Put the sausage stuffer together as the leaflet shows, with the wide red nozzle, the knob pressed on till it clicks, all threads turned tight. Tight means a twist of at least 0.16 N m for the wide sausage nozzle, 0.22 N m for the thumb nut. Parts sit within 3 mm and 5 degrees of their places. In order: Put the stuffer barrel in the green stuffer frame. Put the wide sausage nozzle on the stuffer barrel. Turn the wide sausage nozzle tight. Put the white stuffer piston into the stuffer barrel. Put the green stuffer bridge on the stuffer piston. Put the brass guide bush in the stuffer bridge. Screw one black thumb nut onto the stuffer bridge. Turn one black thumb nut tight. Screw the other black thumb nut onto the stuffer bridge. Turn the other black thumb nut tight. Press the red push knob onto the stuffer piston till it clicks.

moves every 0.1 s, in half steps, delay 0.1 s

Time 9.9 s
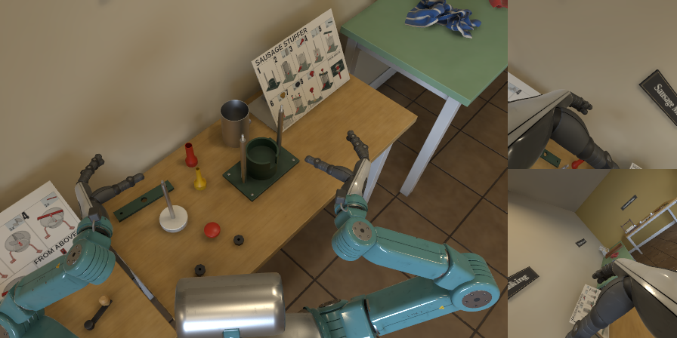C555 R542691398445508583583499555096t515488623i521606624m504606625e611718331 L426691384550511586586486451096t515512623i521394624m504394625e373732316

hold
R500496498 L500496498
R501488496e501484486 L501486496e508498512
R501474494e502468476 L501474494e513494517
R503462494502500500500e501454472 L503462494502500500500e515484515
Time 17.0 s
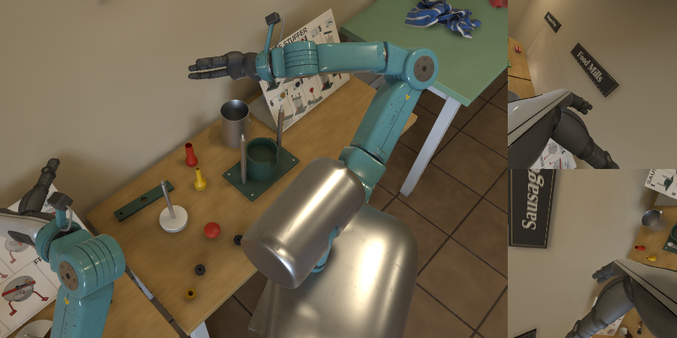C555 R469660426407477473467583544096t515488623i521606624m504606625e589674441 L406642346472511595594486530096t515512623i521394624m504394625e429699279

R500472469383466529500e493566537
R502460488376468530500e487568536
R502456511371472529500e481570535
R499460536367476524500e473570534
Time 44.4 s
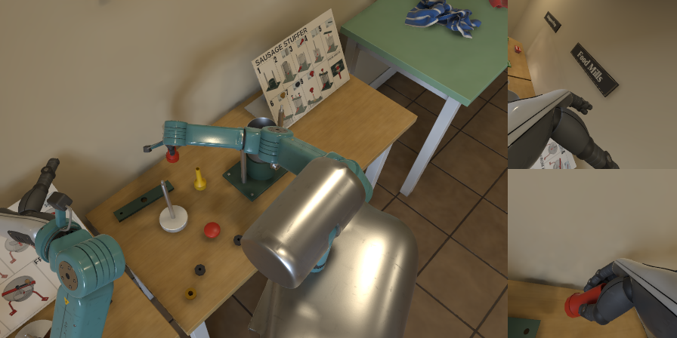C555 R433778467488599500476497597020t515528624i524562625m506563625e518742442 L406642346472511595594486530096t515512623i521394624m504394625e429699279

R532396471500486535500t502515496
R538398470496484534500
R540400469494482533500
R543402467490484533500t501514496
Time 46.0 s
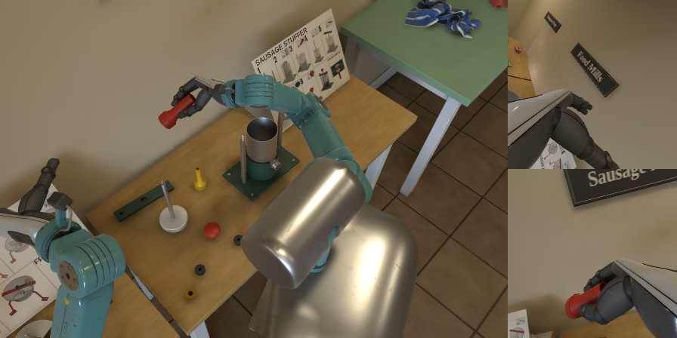C555 R454697434422556473467500594020t515528624i524562626m507564625e536726455 L406642345472511595594486530096t515512623i521394624m504394625e429699280

R511478484500500508500t501507498
R511500494505496507500t501508498e524504504
R508520500507490505500t501509498
R502534502511482506500t501511497i499494498m499496498
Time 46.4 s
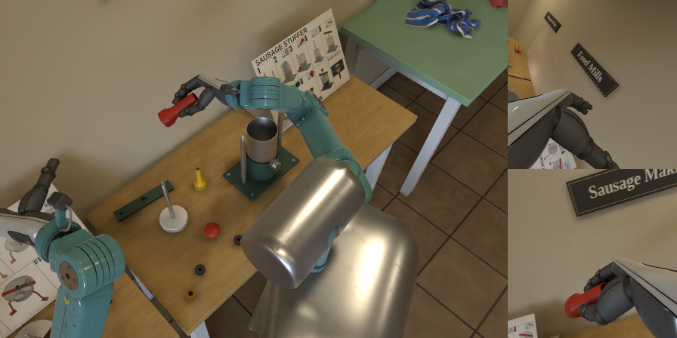C555 R456696432420553472464496593021t515527624i524562626m507564625e539727456 L406642345472511595594486530096t515512623i521394624m504394625e429699280

R493538503513474508500
R486540501512470512500
R478540500509468516500t501512497i499493498m500495499
R472540499508468520500t502514497i498492498
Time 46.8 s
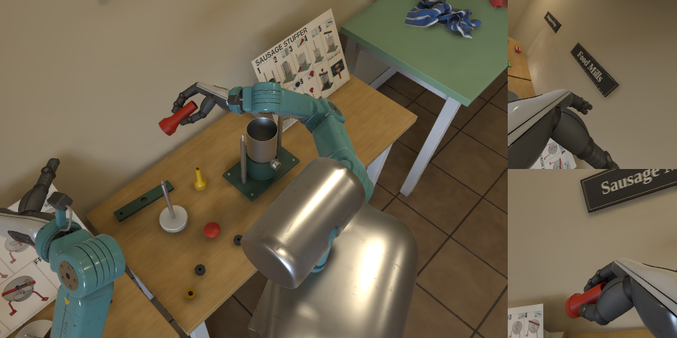C555 R454704432423549460447485583020t515528624i524562626m506563625e551735454 L406642346472511595594486530096t515512623i521394624m504394625e429699280

R466540498506468521500m500494498
R462540495505470525500t501512497
R459540492503472529500
R457540492500476531500t500509498i499493498m500496499
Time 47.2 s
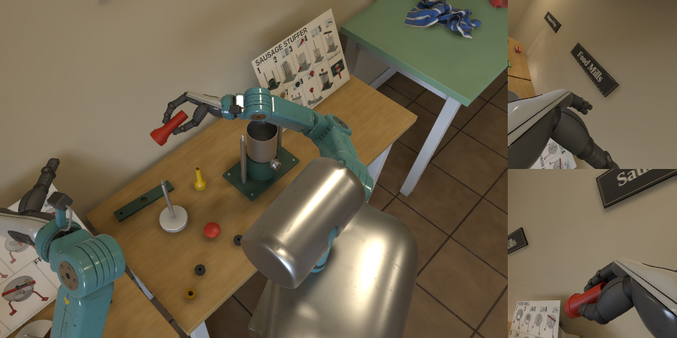C555 R446712430426538445434471569020t516528624i524563626m506563625e555746449 L406642346472511595594486530096t515512623i521394624m504394625e429699280

R455542490498480534500t501510498
R458546486497486536500t501511497
R462550485495492538500m500495498
R472552485493498539500
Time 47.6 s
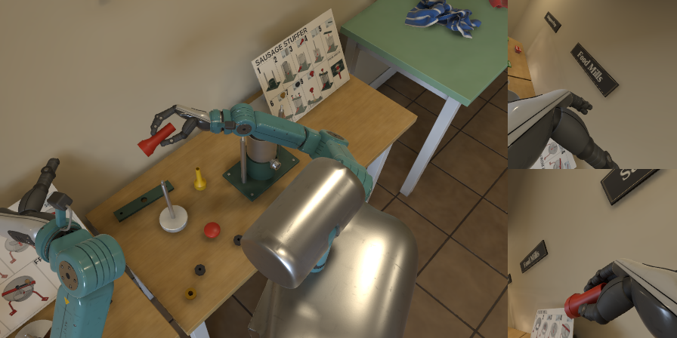C555 R437721427425519436436455562020t516528624i524563626m506563626e554755443 L406642346472511595594486530096t515512623i521394624m504394625e429699280

R485556485491506539500t501510497m500496498
R498560487491514535500
R515562486490520533500
R531564485491526529500t501513497i499492498m500495498
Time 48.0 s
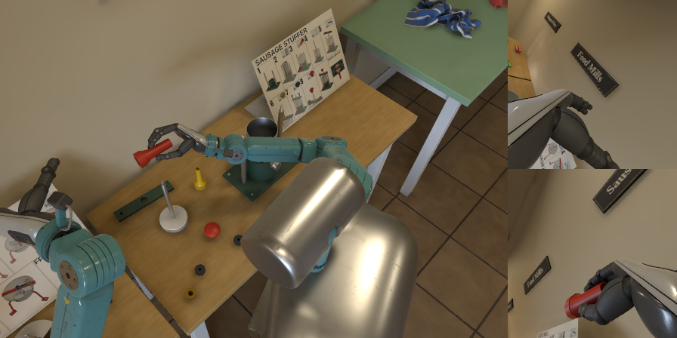C555 R436732424419495442454445570020t516528624i524563626m506563625e556758440 L406642346472511595594486530096t515512623i521394624m504394625e429699280

R547564488492530523500t501515496m500494498
R559564491495534517500i499491497
R570562495495536513500t501514496
R578562496496538509500t501513497i498492497
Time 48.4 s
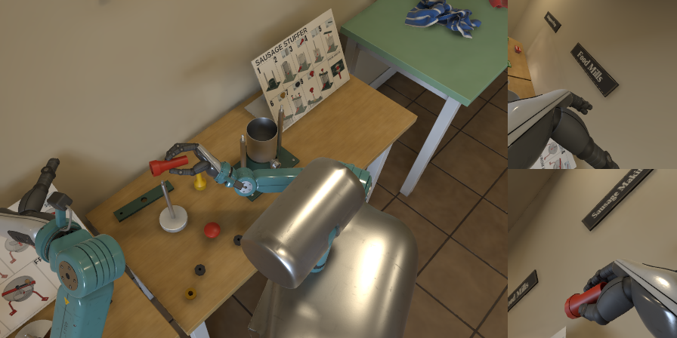C555 R447746423409481463480444580019t516528624i524562626m506563625e566770424 L406642346472511595594486530096t515512623i521394624m504394625e429699280

R586560498497538507500
R592560499497538504500
R595558502500538500500e570498442
R597556504502538498500
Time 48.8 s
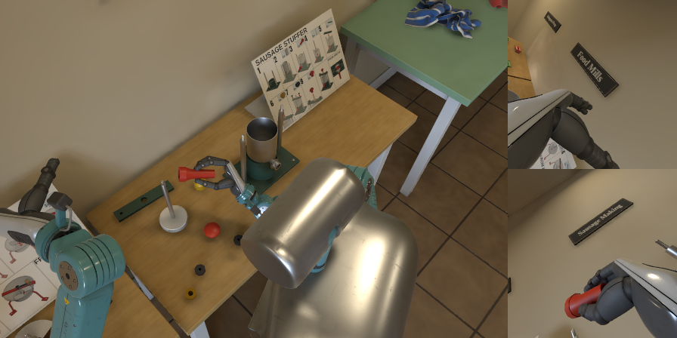C555 R466758424403479490504445583020t516528624i524562625m506563625e580773410 L406642346472511595594486530096t515512623i521394624m504394625e429699279

R597552506503536496500
R596552508501536494500
R596550508501536492500
R598550510504536491500t501512497i499493498m500496498
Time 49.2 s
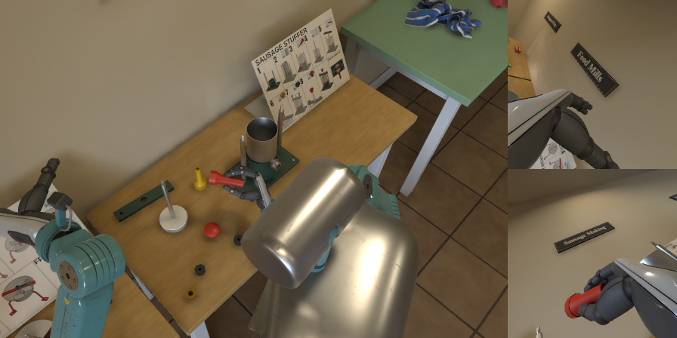C555 R487769426403483516523443579020t516528624i524562625m506563625e593770398 L406642346472511595594486530096t515512623i521394624m504394625e429699279

R597548512506534489500
R597548514506534489500
R597548514505534487500t501513496
R595548516505534487500t501514496m500495498
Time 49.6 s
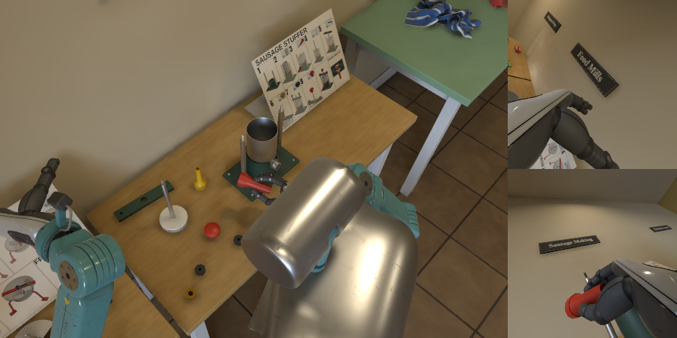C555 R507780429408491539536437569020t516528624i524562626m506563625e601765389 L406642346472511595594486530096t515512623i521394624m504394625e429699279

R594546518507534485500
R594546522507534483500t501515496i499492497m500494498e515488472
R591546523507534483500
R579540525509530485500
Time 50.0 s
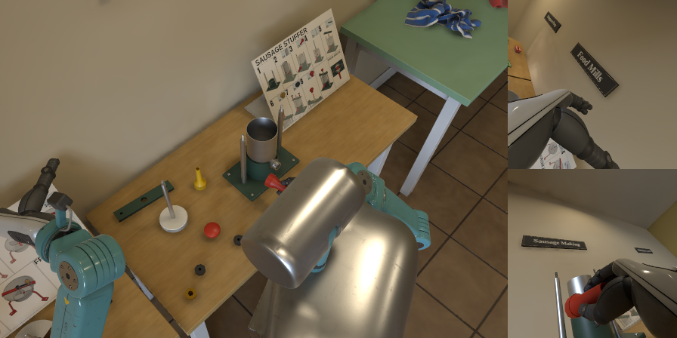C555 R528790434420498559543429556020t516528624i524562625m507563625e605762382 L406642346472511595594486530096t515512623i521394624m504394625e429699280

R561534524508526487500
R535524529506520491500t501516496i498491498
R508516534503514494500m499493498
R485508536502508498500t501514496i498492498m500494498
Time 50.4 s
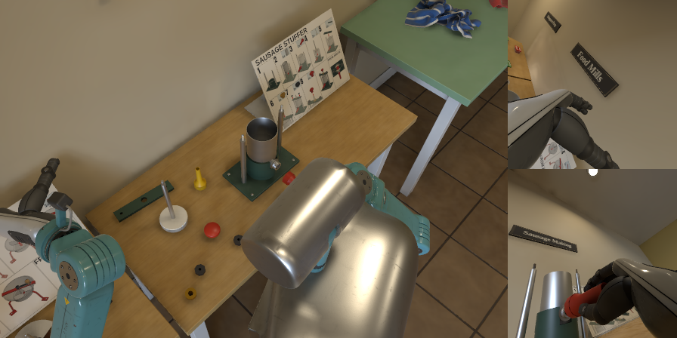C555 R536796440429501570545424546019t515528624i524562626m506563625e603764380 L406642345472511595594486530096t515512623i521394624m504394625e429699280

R476504532t501510497i498493498m500496498
R479500523t500508498i499494498m500496499
R490500510m500497499
Ri499495498
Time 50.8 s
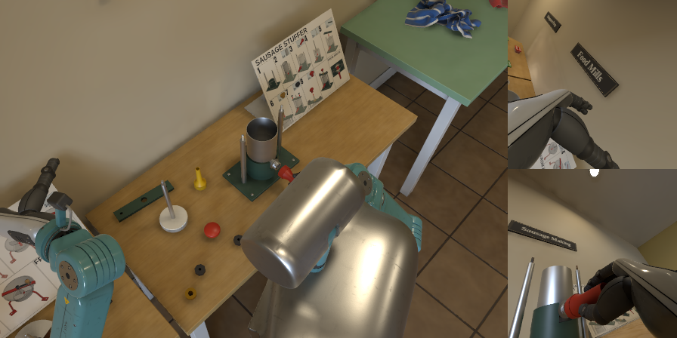C555 R533796445430500571546424545020t515527624i524562626m507563626e600766382 L406642346472511595594486530096t515512623i521394624m504394625e429699280

Rt501509498
hold
hold
R498498500t501511497i499494498m500496498
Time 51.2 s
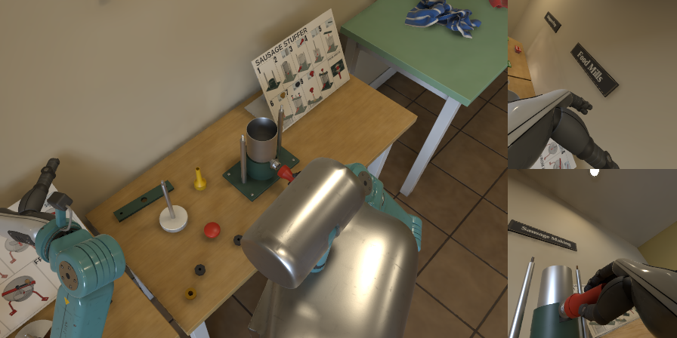C555 R533796445430500571546424545020t515527624i524562625m507563626e600766382 L406642346472511595594486530096t515512623i521394624m504394625e429699280

R498496502
R495498503
R493498505500498498500t501512497i499493498m500495498
R493500507t501513497
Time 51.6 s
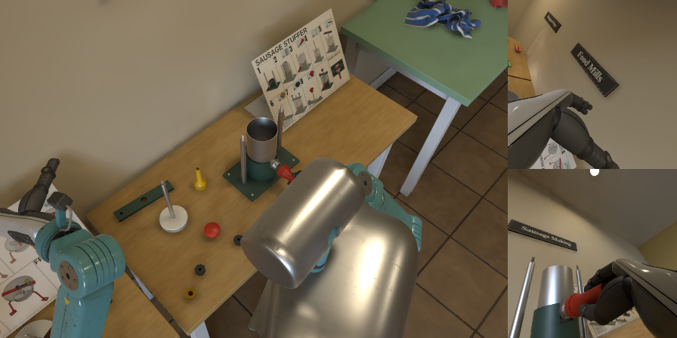C555 R532796445430501571545423545020t515528624i524562625m507563625e600766383 L406642346472511595594486530096t515512623i521394624m504394625e429699280

R493500507500500500500
R493500507
R493500507
R492500509
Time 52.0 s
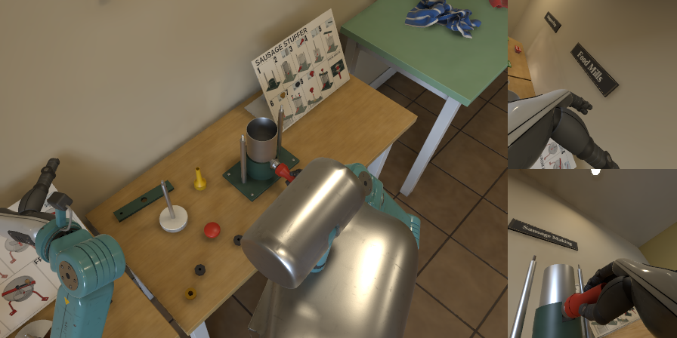C555 R530796447430501571545423545020t515528624i524562625m507563625e599767384 L406642346472511595594486530096t515512623i521394624m504394625e429699280

R492500509
R493500507
R493500507t502512497
R493500507
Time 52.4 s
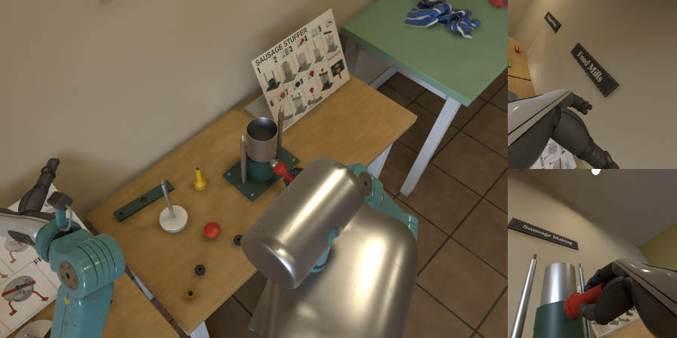C555 R529796448430501571545423545020t516528624i524562625m507563625e598768384 L406642346472511595594486530096t515512623i521394624m504394625e429699280

R493500507
R493500507
R492500509
R495500507
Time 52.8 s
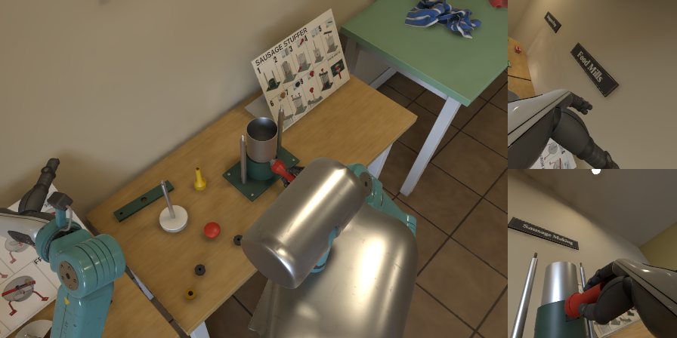C555 R527795450430500571546423545020t516528624i525563625m507563625e597769385 L406642345472511595594486530096t515512623i521394624m504394625e429699280

R500500500t501515496i498491498m499494498
hold
hold
hold
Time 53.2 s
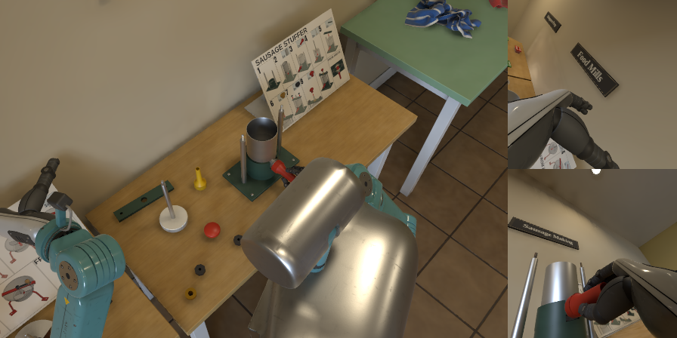C555 R528795449430500571545423545020t516528624i524562626m506563625e598768385 L406642345472511595594486530096t515512623i521394624m504394625e429699280

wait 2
R500502500478500522500t501516495i498491497m500493498
R500502502455500544500t501517495i498490497
R500502502438500562500
R500500502430500570500e520484490
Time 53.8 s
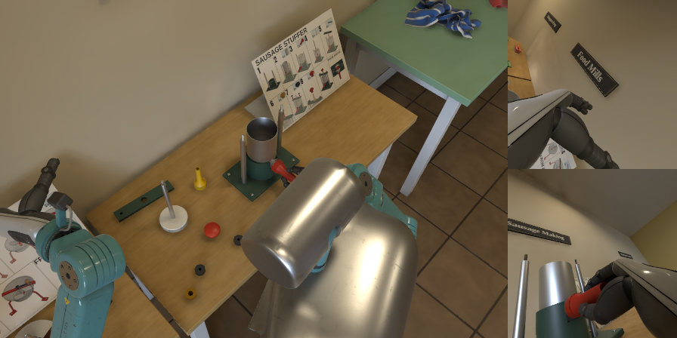C555 R528795450430500571559445559019t516529624i524562626m506563625e598768380 L406642345472511595594486530096t515512623i521394624m504394625e429699280

R500502500425500574500e526478501
R498502500426500572500
R498502500426500572500
R498502500427500574500e533468498
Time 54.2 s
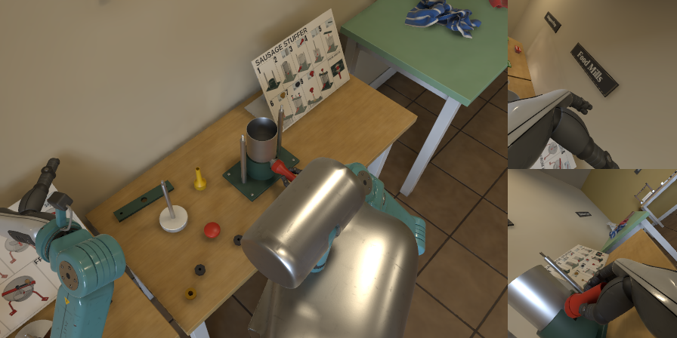C555 R528795450430501571570516569019t515529624i524562626m506563625e604763379 L406642346472511595594486530096t515512623i521394624m504394625e429699280

R498504500427500574500
R500504502425500574500
R500502500426500572500
R498502500428500570500
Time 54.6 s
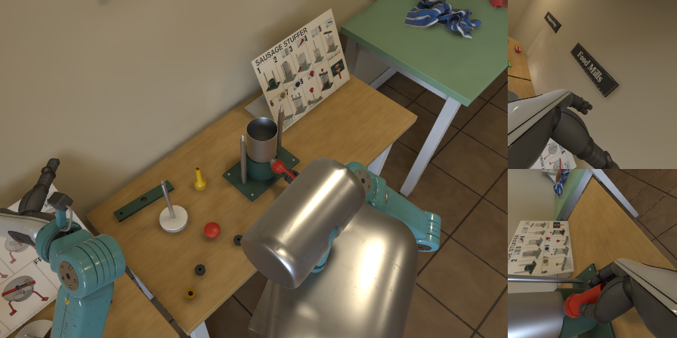C555 R528795450430500571543579543019t516528624i524562626m506563625e613753383 L406642345472511595594486530096t515512623i521394624m504394625e429699280

R498502500433500565500
R500500500443500556500e534432559
R500500502465500534500
hold
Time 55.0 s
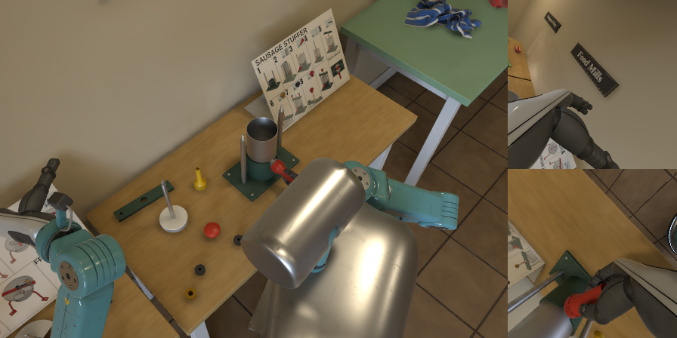C555 R527795449430500571503600502019t515528624i524562626m506563626e620741392 L406642345472511595594486530096t515512623i521394624m504394625e429699280

hold
Rt502514496i498492497m500494497
Rt502512497i498493498m500495498
Rt501506499i499496499m500497499
R498502500503500496500t500501500i501500500m500500501
